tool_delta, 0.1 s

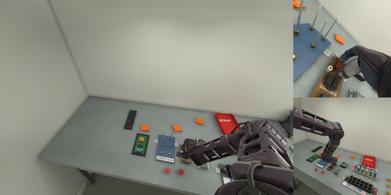R 239 734 366, 2 99 12, 19 -12 98, 23, tips 12 21 104, 19 56 105, 5 57 105, -8 36 47, -18 35 43. Base. Camera 757, 0 66 75, 100 0 0

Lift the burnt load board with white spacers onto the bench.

R500500505504499500485t501518495i500491498m499491497r500499500l500500500 B500500500
